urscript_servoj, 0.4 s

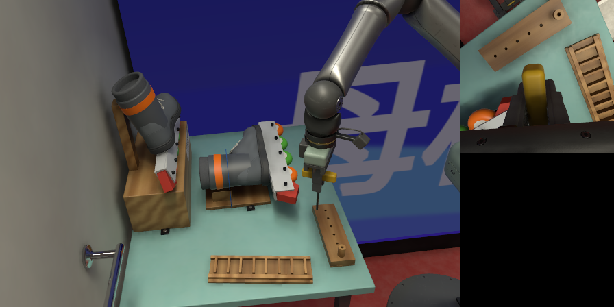R joints 42 50 71 106 -52 65 -103, 529 62 193, -1 0 -100, 48 88 0, 17. Torso joints 582. Base. Camera 750 791 833, -2 -81 -58, -99 8 -7
servoj([0.7268, 0.8724, 1.2351, 1.8515, -0.9160, 1.1399, -1.7921])
rq_move(216)
set_torso([0.582])
set_base([0.000, 0.000, 0.0000])

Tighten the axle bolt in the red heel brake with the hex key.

servoj([0.7785, 0.8481, 1.1663, 1.6834, -0.8353, 1.1961, -1.6099])
rq_move(255)
